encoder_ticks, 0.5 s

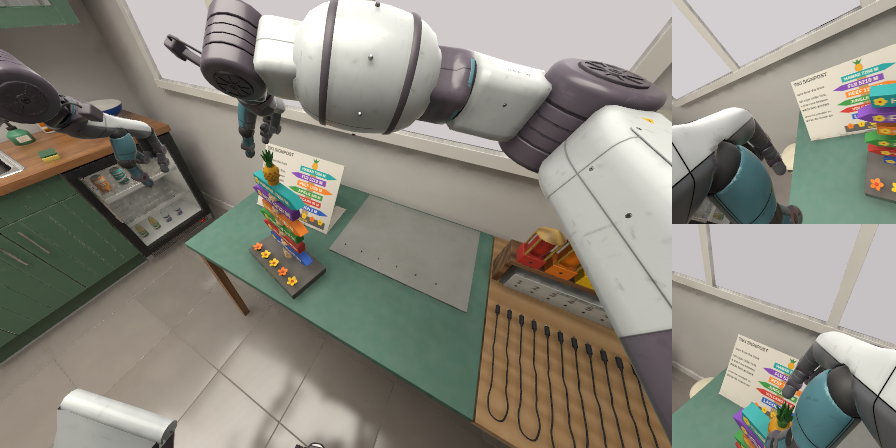R joints 107 5 -82 103 55 -89 112, 595 310 502, 7 38 -92, 99 -13 2, 27, tips 21 25 153, 22 91 155, 9 55 93. L joints 102 100 -81 120 76 -68 33, 510 568 438, 0 0 -100, -98 -18 0, 26, tips 22 -26 153, 22 -90 155, 9 -55 93. Torso joints 550. Base. Head 12 46. Camera 133 18 751, 68 15 -71, 22 -98 0
3265,2101,1120,3219,2670,1039,3317,27,21,25,153,22,91,155,9,55,93,3214,3185,1129,3415,2909,1280,2427,26,22,-26,153,22,-90,155,9,-55,93,550,0,0,2048,2190,2567

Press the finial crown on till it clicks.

3252,2098,1100,3237,2654,1041,3342,28,21,25,153,22,91,155,9,55,93,3213,3183,1128,3413,2909,1281,2426,26,22,-26,153,22,-90,155,9,-55,93,550,0,0,2048,2189,2566
